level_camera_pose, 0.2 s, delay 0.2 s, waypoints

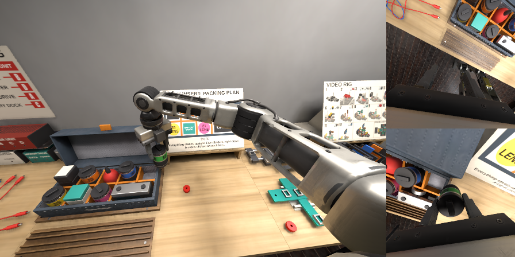R -130 348 353, 0 100 0, 74 0 68, 55. L -428 233 64, 0 100 0, 94 0 35, 62. Base. Head -20 34. Camera 506, 0 57 82, 100 0 0
R468587338500600500574500568055 L393558266500600500594500535062 B500500500 E500500

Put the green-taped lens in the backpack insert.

R458588335500600500571500570045 L393558266500600500594500534062
